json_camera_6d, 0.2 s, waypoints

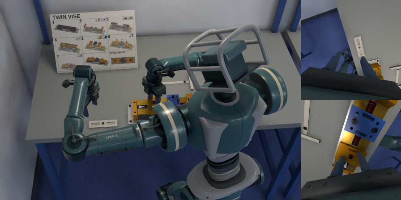R 16 2 1747, 0 67 74, 63 58 -52, 40. L -252 35 1610, 1 65 76, 42 -69 59, 61. Base. Camera 1409, -1 -66 -75
{"right": {"position": [0.016, 0.002, 1.747], "rotation": [0.776, -0.469, 0.421, 0.630, 0.577, -0.519], "gripper": 0.040}, "left": {"position": [-0.252, 0.035, 1.610], "rotation": [-0.907, -0.314, 0.282, 0.422, -0.689, 0.590], "gripper": 0.061}, "base": [0.000, 0.000, 0.000]}

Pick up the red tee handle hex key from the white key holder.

{"right": {"position": [0.058, -0.051, 1.737], "rotation": [0.768, -0.481, 0.423, 0.641, 0.569, -0.516], "gripper": 0.040}, "left": {"position": [-0.252, 0.035, 1.610], "rotation": [-0.906, -0.313, 0.286, 0.424, -0.686, 0.591], "gripper": 0.061}, "base": [0.000, 0.000, 0.000]}
